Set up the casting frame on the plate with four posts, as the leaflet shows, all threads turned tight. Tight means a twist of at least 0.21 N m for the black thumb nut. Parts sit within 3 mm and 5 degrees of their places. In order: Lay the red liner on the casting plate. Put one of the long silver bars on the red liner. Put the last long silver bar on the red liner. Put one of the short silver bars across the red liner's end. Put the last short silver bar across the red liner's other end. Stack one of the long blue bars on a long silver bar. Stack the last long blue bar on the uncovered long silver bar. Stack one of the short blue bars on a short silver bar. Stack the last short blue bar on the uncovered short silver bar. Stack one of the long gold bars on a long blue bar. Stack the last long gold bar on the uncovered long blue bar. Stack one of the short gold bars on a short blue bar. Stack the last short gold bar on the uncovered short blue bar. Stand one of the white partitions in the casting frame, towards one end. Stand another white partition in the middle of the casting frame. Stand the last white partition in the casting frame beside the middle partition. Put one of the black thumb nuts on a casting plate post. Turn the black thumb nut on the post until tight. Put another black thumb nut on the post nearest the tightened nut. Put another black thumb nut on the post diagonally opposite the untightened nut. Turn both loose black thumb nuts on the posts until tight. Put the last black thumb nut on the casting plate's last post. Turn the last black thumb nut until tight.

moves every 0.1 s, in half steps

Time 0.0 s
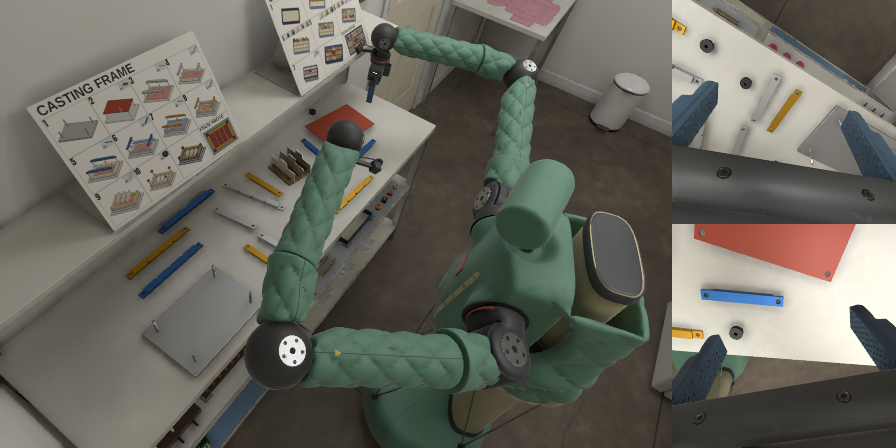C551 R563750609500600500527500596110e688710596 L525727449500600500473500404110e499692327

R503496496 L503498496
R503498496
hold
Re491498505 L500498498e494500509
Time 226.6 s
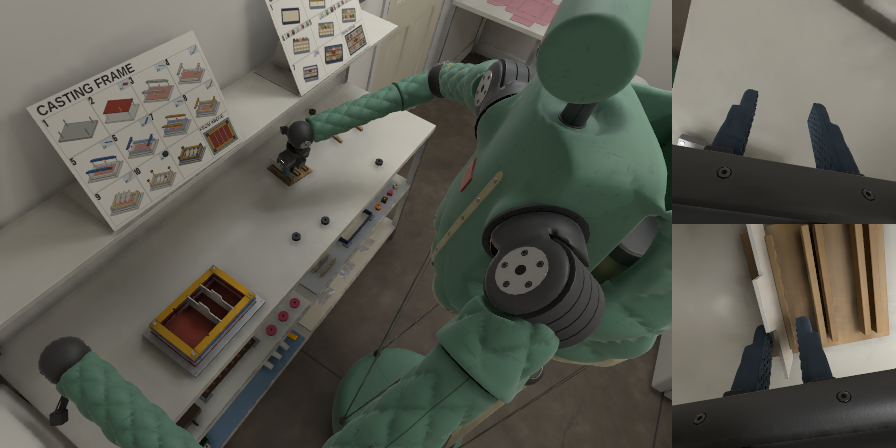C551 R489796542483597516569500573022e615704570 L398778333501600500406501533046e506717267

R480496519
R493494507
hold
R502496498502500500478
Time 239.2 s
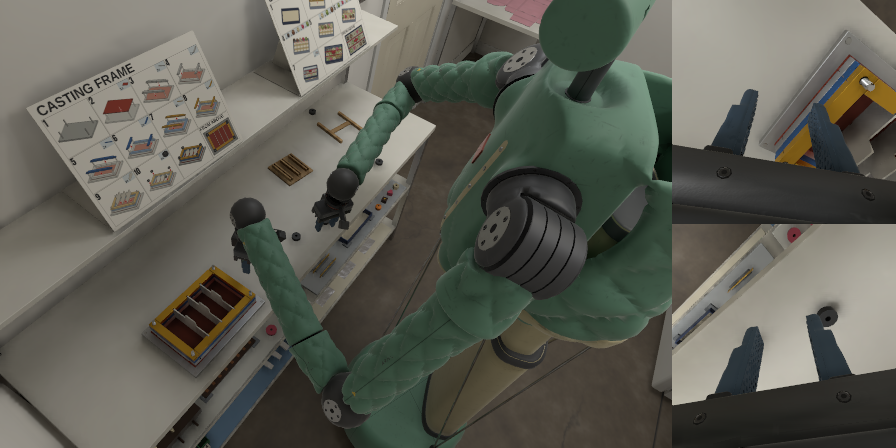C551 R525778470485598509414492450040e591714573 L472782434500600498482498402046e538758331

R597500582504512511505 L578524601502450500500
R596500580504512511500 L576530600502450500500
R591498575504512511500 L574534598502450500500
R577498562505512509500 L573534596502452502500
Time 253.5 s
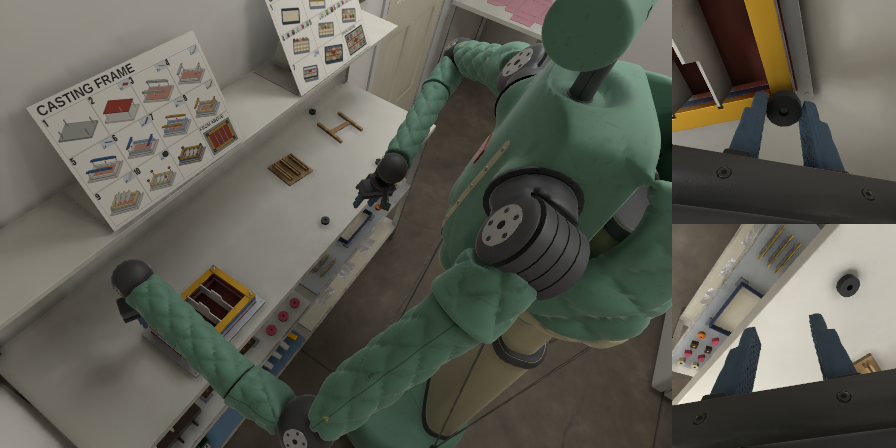C551 R553779494475596516409483462045e628695590 L412787385501600501408501460029e514737309

L501502494500618502500
L501502496500618502500
L501502496500618502500
L501502494500616502500
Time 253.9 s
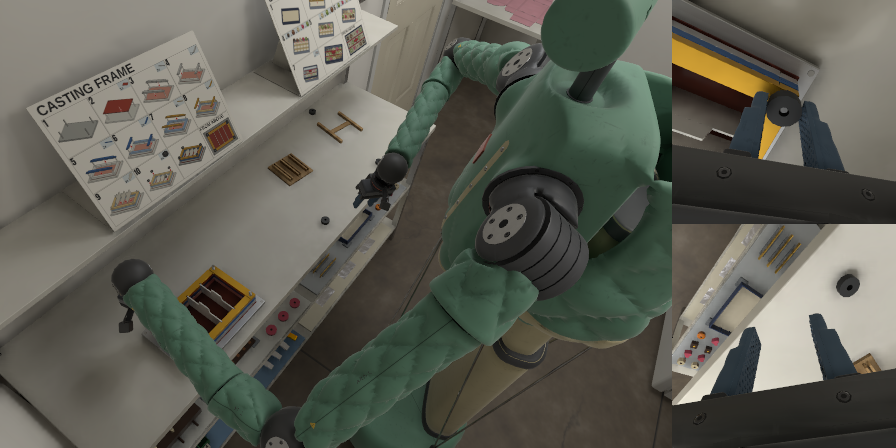C551 R553779494475596516409483462045e628694590 L412787385501600501411500546029e507727301

L501502494500616502500
L501502494500616502500
L501502494500618502500
L501502494500616502500
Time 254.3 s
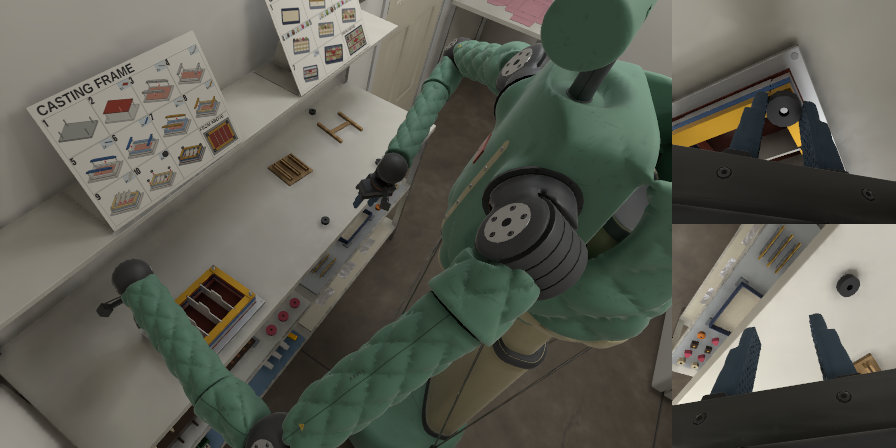C551 R553779494475596516409483462045e628694590 L412787386500600501478500598029e501718296

L503502494500608502500
L503502494500570502500
L503502494500526500500
hold
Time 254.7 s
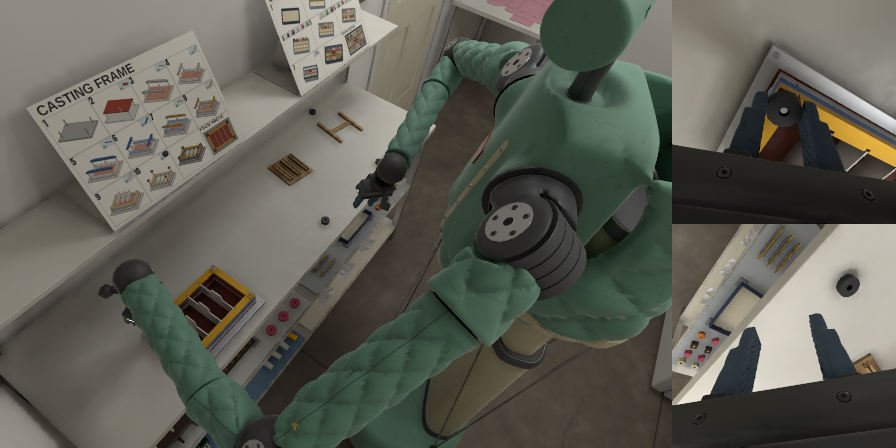C551 R553779494475596516409483462045e628694590 L412787386500600501529499596029e499714293

hold
L503502494500500500510
hold
hold
hold
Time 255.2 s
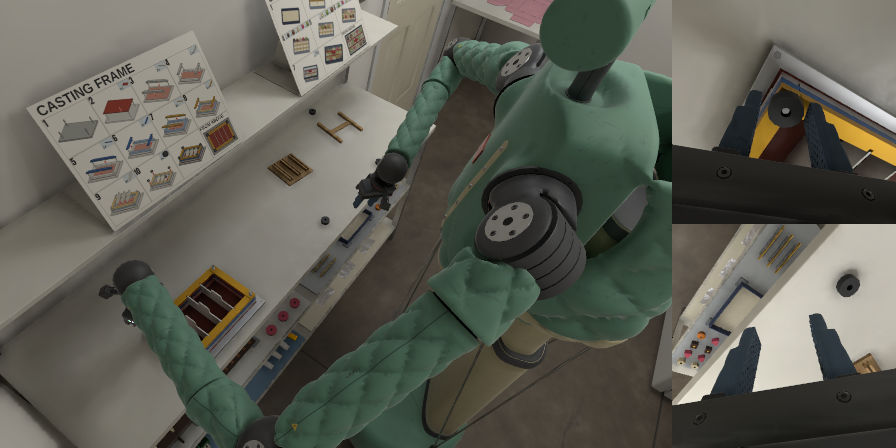C551 R553779494475596516409483462045e628694590 L413788385500600501529499596039e499714293

L500496498500492500500
L502496500500454500500
L502496500500412500500e514534527
L502496498500392500500
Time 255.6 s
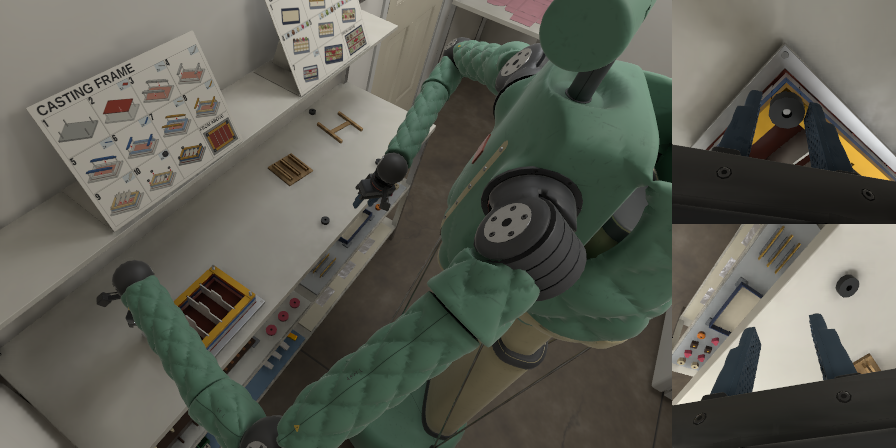C551 R553779494475596516409483462045e628694590 L412787385500600501496499600039e501717295

L502494498500388500500
L502496500500390500500
L502496498498386498500
L500496498498386500500
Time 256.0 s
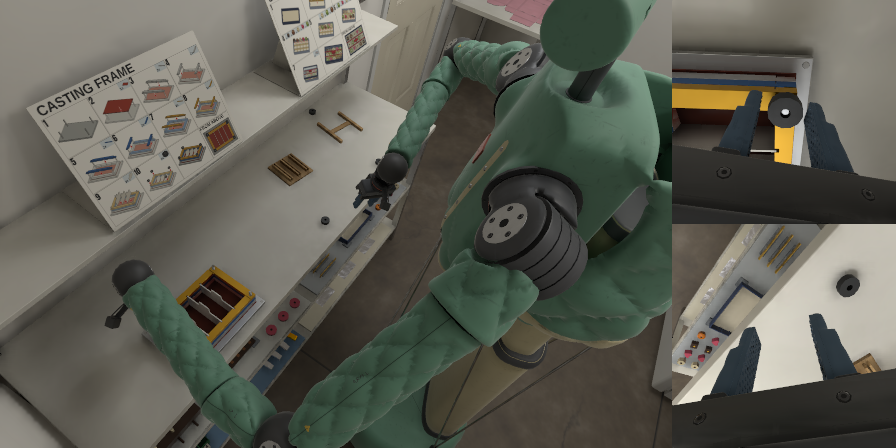C551 R553779494475596516409483462045e628694590 L412787385500600501422500563039e506725299

L502498498500390500500
L502496498500388500500
L502496498500386500500e524546549
L502498500498386500500
